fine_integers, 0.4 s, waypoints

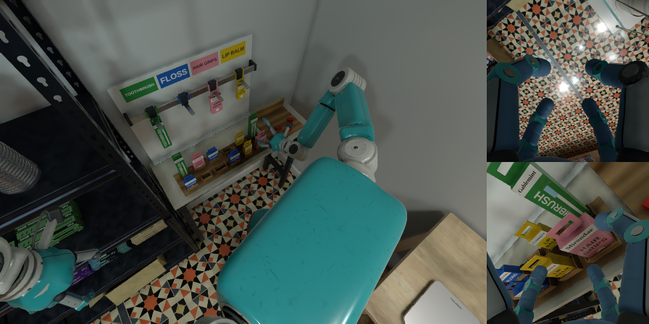R 401 -380 127, 85 -19 -50, -48 12 -87, 124, tips 0 -98 105, 41 0 124, 0 39 123, -41 0 124. L 294 359 516, 1 0 -100, 0 -100 0, 48, tips 0 31 123, 30 0 124, 0 -30 124, -30 0 124. Base. Camera 61 186 976, 33 -39 -86, -75 -67 1
40072,-37956,12730,-14158,17837,-10295,12366,0,-9838,10517,4144,0,12366,0,3868,12339,-4144,0,12360,29396,35865,51633,-31394,-38,-105,4778,0,3085,12321,3036,0,12353,0,-3034,12354,-3036,0,12353,0,0,0

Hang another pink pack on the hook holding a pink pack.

40100,-37788,11218,-14105,17945,-10205,12351,0,-9907,10502,4213,0,12369,0,3925,12323,-4229,0,12362,29400,35881,51607,-31393,-37,-105,4797,0,3112,12327,3067,0,12360,0,-3066,12362,-3068,0,12360,-17,0,0
